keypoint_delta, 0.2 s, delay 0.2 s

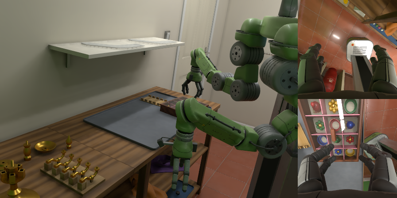R 329 509 1651, 0 100 1, 79 1 -62, 64, tips 18 -41 146, 18 40 147, -18 39 147, -18 -40 147. L 168 571 844, 0 100 0, 4 0 100, 126, tips 18 74 147, 18 -74 147, -18 -74 147, -18 74 147. Base. Camera 657, 4 33 94, 99 -11 0

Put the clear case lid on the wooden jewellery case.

R506487484496500501505499495t500498500i500503500m500503500r500496500 L500500500 B500500500
